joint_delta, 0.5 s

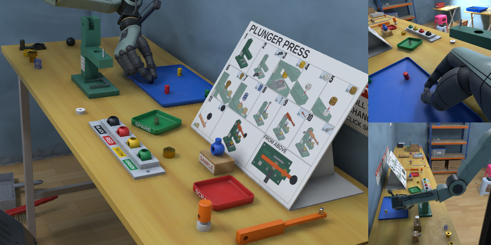R joints 26 26 52 -51 -93 161, 477 -420 32, 12 -63 -77, -98 -19 0, 1, tips 19 41 148, 22 68 150, 8 53 82, -13 49 74. Torso joints 732. Camera -740 -1565 623, 71 58 -40, 65 -75 6

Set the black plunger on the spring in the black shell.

R511445700458469372499t501509497i501490497m500500495r500501495
